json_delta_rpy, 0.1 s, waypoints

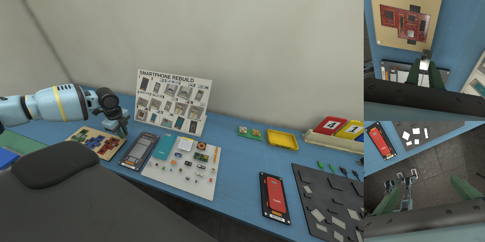R 335 -384 1142, 0 0 -100, 0 -100 0, 110. L 396 499 888, 0 0 -100, 99 11 0, 19. Base. Head 29 43. Camera 154 40 1380, 64 35 -68, 48 -88 0

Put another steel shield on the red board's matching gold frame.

{"right": {"position": {"x": 0.9, "y": 0.1, "z": -0.6}, "rotation": {"roll": 0.2, "pitch": 0.0, "yaw": 0.0}}, "left": {"position": {"x": -0.1, "y": 0.2, "z": -0.6}, "rotation": {"roll": 0.2, "pitch": 0.0, "yaw": -0.6}, "grip": 0.15}, "base": {"forward": -2.2, "left": 22.5, "turn_left": 1.9}, "head": {"pan": -0.3, "tilt": 0.0}}
